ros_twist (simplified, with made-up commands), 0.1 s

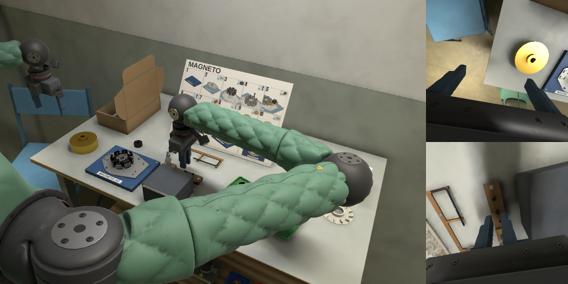R 652 -82 62, 0 0 -100, -100 4 0, 16. L 603 436 152, 0 0 -100, 0 -100 0, 110. Base. Camera -134 -546 818, 73 34 -59, 43 -90 2

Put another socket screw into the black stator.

right_twist: {linear: {x: 0.007, y: -0.006, z: -0.079}, angular: {x: 0.00, y: 0.00, z: 0.00}}
right_gripper: {position: 0.016}
left_twist: {linear: {x: 0.000, y: 0.000, z: 0.000}, angular: {x: 0.00, y: 0.00, z: 0.00}}
left_gripper: {position: 0.110}
cmd_vel: {linear: {x: 0.000, y: 0.000}, angular: {z: 0.00}}
